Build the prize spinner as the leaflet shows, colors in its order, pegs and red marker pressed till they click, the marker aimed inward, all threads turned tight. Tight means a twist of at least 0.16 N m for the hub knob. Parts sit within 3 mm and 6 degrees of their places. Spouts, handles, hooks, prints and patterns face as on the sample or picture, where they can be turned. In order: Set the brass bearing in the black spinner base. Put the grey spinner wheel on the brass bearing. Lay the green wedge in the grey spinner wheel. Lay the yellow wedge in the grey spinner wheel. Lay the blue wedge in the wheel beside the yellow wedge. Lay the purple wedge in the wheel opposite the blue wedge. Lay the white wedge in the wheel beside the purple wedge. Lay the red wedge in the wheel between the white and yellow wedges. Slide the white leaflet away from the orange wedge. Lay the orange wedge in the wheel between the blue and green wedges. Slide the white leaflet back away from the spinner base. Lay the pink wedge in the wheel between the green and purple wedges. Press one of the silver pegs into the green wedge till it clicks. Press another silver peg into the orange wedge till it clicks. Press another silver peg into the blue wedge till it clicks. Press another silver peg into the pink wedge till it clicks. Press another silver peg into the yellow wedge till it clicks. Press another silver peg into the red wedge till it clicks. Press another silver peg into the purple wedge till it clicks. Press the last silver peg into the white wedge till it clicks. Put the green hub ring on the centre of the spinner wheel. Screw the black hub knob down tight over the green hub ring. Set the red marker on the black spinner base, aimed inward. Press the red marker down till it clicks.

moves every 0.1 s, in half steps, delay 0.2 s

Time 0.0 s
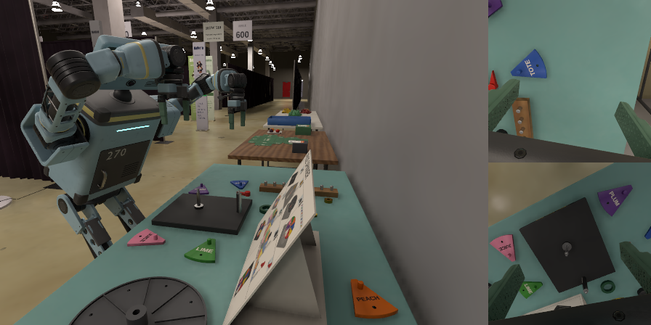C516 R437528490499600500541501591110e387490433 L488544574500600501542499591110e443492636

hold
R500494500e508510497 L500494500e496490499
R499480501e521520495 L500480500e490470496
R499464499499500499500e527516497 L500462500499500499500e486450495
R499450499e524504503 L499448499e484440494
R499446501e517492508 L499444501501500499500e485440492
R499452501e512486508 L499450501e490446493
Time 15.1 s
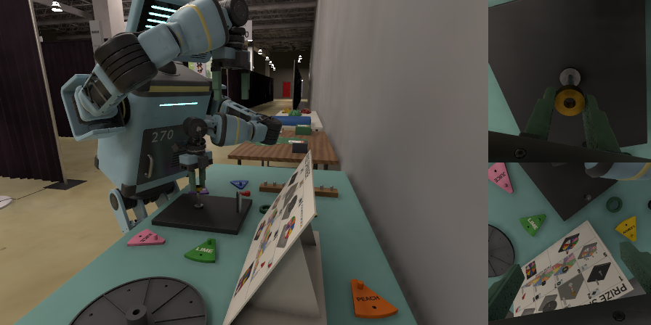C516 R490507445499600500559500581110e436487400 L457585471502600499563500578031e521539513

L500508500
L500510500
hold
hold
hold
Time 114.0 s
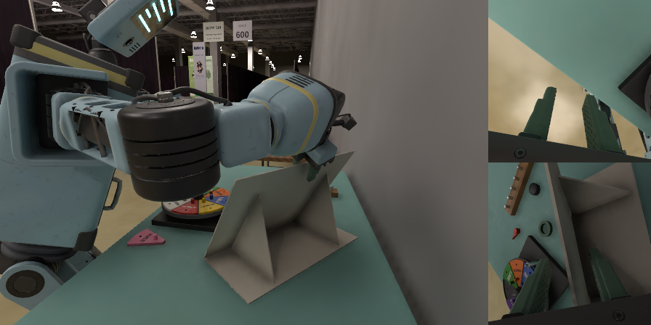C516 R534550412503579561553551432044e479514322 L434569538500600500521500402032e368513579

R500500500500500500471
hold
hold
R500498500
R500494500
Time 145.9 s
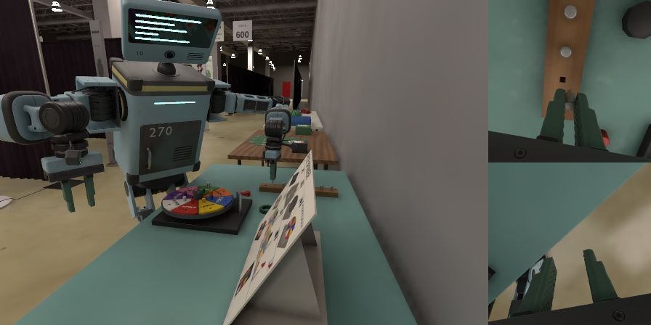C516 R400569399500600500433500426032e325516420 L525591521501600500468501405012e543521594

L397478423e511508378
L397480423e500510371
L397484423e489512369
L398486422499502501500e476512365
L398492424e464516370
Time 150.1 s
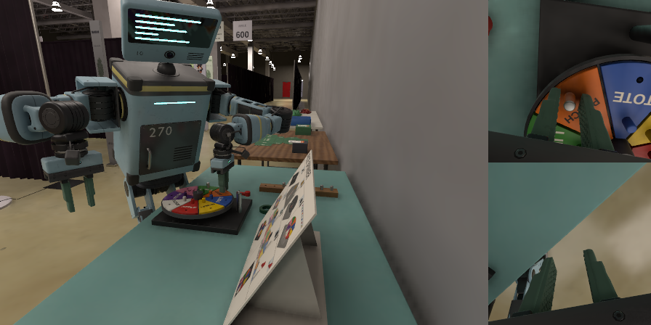C516 R400569399500600500433500426032e325516420 L478591485502600500467501406023e536531536

L513498498
L538494497500500500507
L576492493500498500500
L605488497499494501500
L618482507499490501500
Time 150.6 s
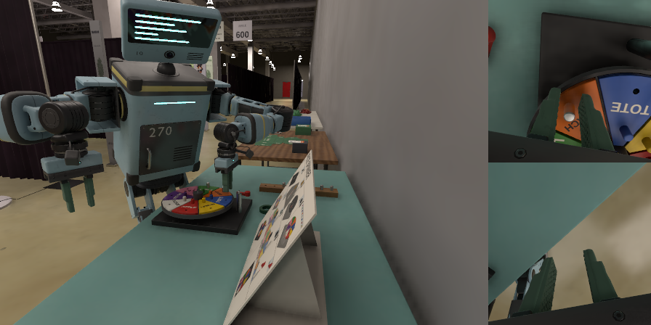C516 R400569399500600500433501426032e325516420 L487590484502600500467501405030e538529541

L620476522500488500500e530468581
L617472541500486500500
L608472557500486500500
L600476571500486500500
L595490580500486500500
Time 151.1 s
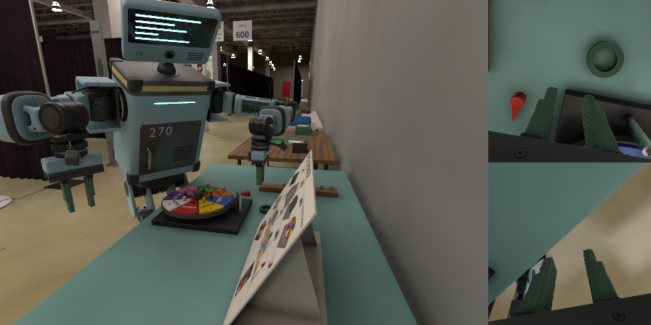C516 R400569399500600500433501426032e325516420 L521582494501600500479500402030e546522564

L595508583501486499500e497488602
L592528580501488499500e492490587
L587544576500490500500
L573548566500492500500
L550534546
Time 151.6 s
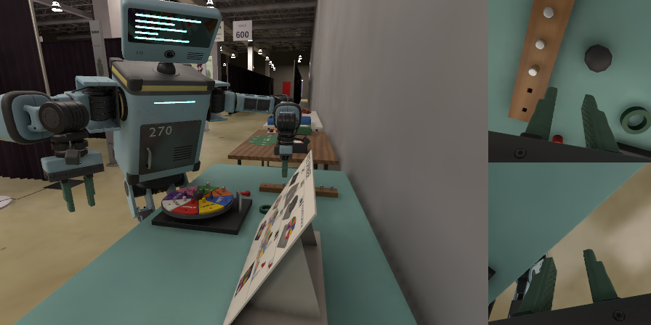C516 R400570399500600501433501426032e325516420 L543587514500600500490500401030e544520590

L528522525
L512510511
hold
hold
hold
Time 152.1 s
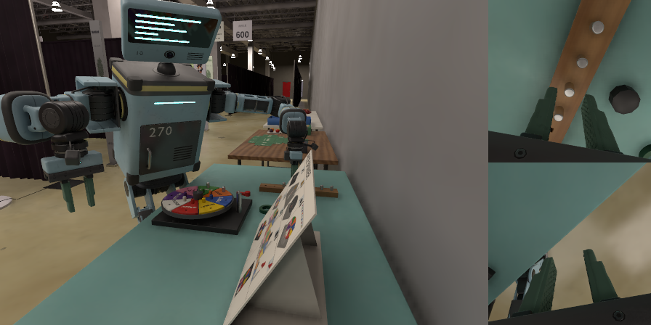C516 R400569399500600500433500426032e325516420 L550592521500600500492500400030e543520596

hold
L500500497
hold
L499500499
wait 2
L500510500
L500522500
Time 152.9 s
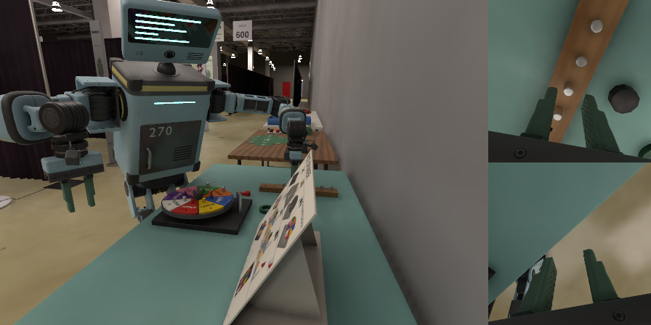C516 R400569399500600500433500426032e325516420 L550592520500600500492500400030e543521596

L500530500
L500532500500502500500
L499524501
L500512503
L500504500
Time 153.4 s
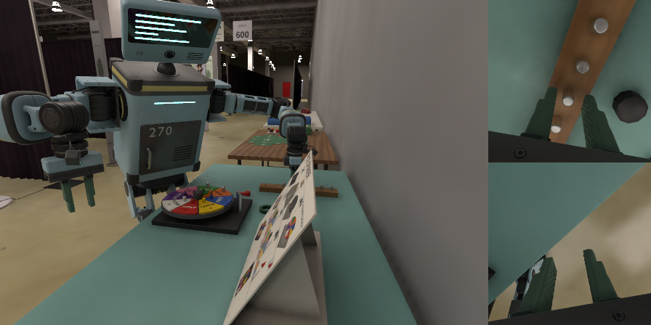C516 R400569399500600500433500426032e325516420 L550599520500600500491500400030e543523594

hold
L500500500500500500470
hold
hold
hold
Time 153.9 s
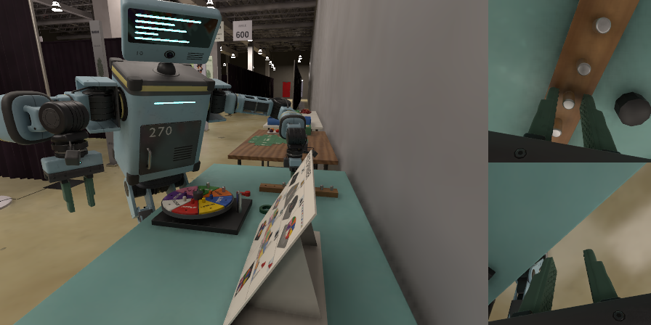C516 R400569399500600500433500426032e325516420 L550600520500600500491500400012e543523594

hold
L501492499
L500482500
L500468500
L500462500
L500474500
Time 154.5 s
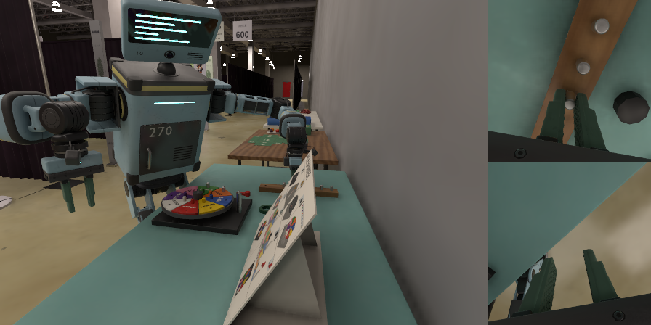C516 R400569399500600500433500426032e325516420 L550597520500600500491500400012e543522595

hold
hold
hold
hold
L484498485
L465494471
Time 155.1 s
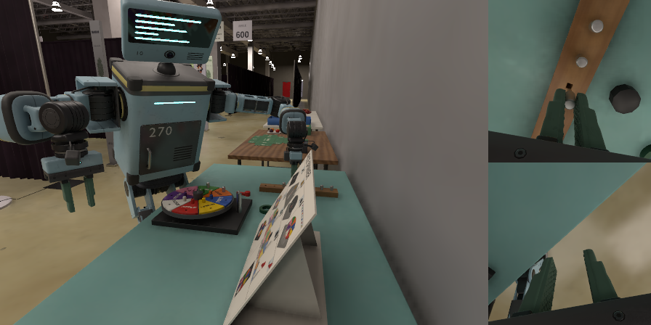C516 R400569399500600500433500426032e325516420 L550593520500600500491500400012e543521596

L438490449e510502453
L416486432e512504433
L404484424e511506416
L403482423e507508406
L403480423e501508401
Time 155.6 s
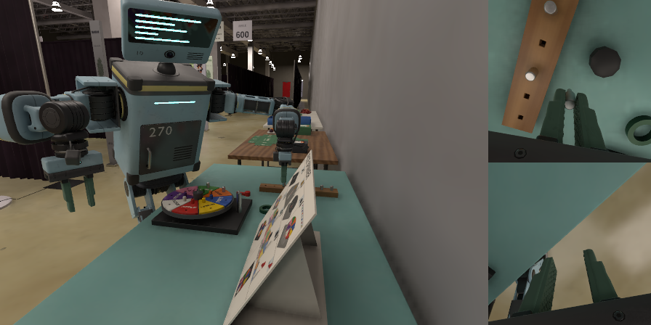C516 R400569399500600500433500426032e325516420 L532590506501600500491500400012e546522581

L403480423e493506394
L403482423
L403480423
L404478421
L404480421e460498389
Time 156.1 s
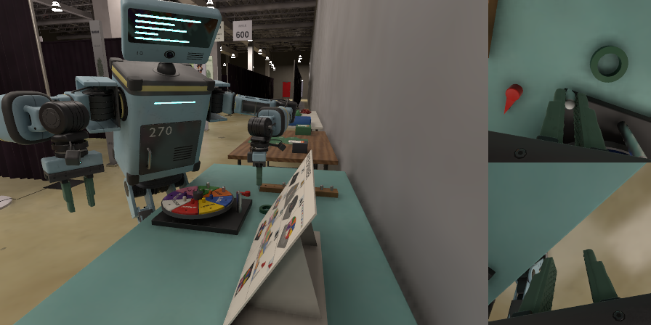C516 R400569399500600500433500426032e325516420 L506584485501600500491500400012e543524553

L406486426500502500500e453496393
L410492430e447500401
L437510451
L466522472
L488520492
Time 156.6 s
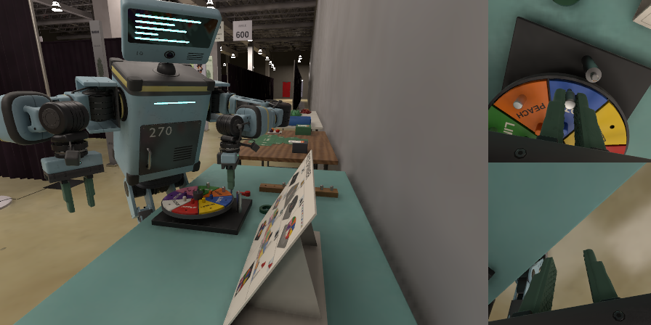C516 R400569399500600500433500426032e325516420 L483582466502600500490501401012e531525526

L499506499
hold
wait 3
L503500503
hold
hold
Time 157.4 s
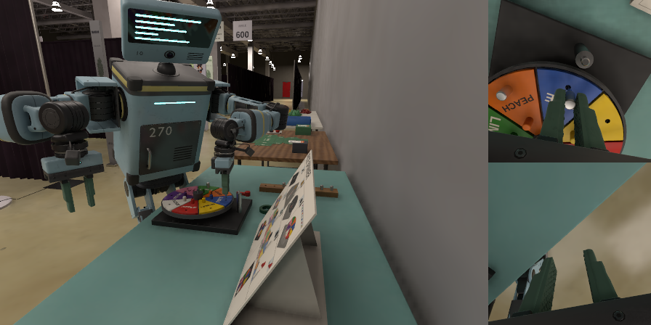C516 R400569399500600500433500426032e325516420 L481584465501600500490500401012e530526525

hold
L500504500
L499508501
L499512501
L500512500
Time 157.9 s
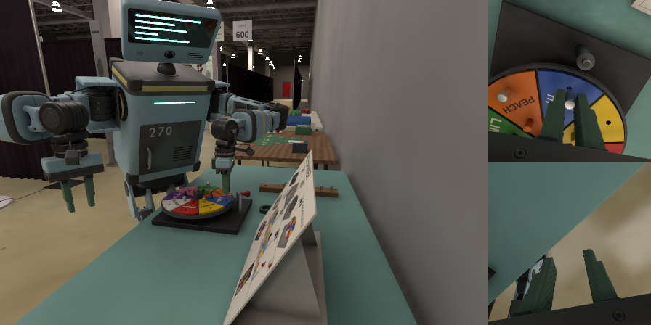C516 R400569399500600500433500426032e325516420 L482585466501600500490500401012e530527525

L500514500
L500514500
L500510500
hold
hold
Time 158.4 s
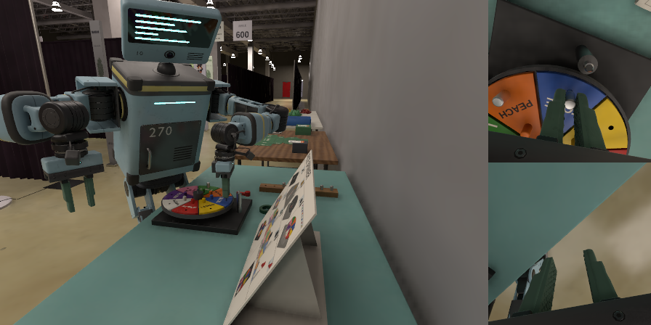C516 R400569399500600500433500426032e325516420 L482588465501600500490500401012e530528525

L500512500
L499520501
L500524503
L501522501
L501526501
L501530501
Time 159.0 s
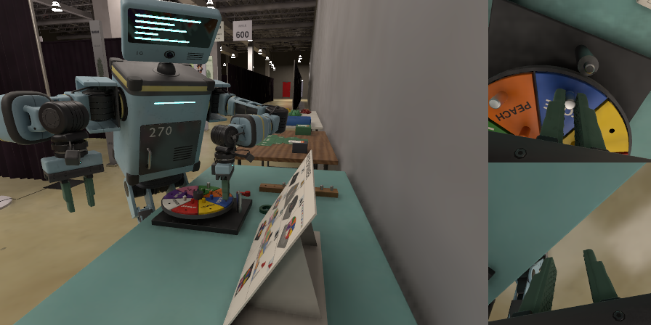C516 R400569399500600500433500426032e325516420 L481590465501600499490499401012e530529525

hold
hold
L503514503
L503506503
L503500503
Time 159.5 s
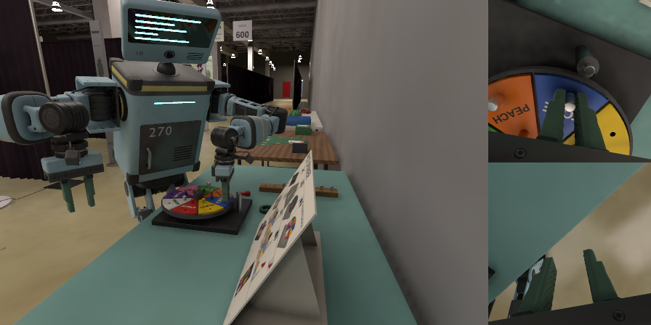C516 R400569399500600500433500426032e325516420 L481591465501600499490499401012e529530525

L503496503
hold
hold
L501500499
hold
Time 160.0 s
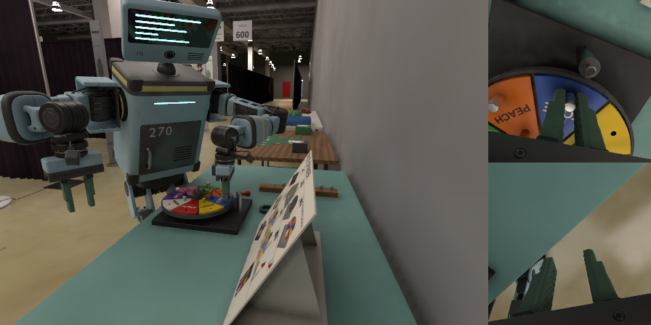C516 R400569399500600500433500426032e325516420 L482591466501600500490500401012e530530526

L501500499500500500511
hold
hold
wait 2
L500496500
L500488500
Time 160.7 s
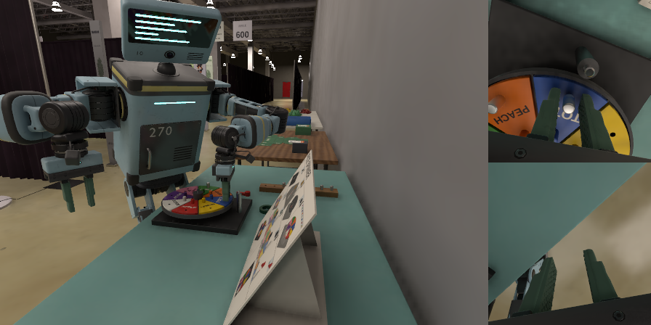C516 R400569399500600500433500426032e325516420 L482590465501600500490500401023e530530525

L500478500
L500472500
L500476500
L499486501
L499494501
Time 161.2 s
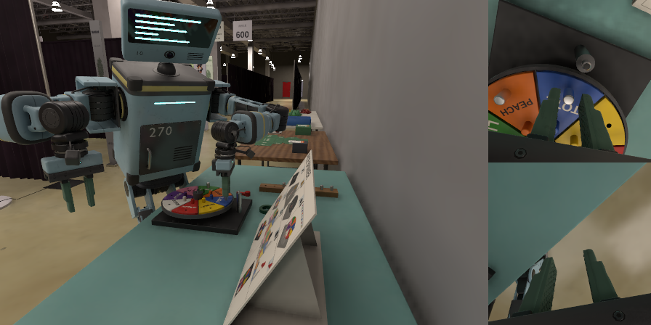C516 R400569399500600500433500426032e325516420 L482585465501600500490500401023e530527525

L500498500
hold
L501500499500500500477
hold
hold
hold
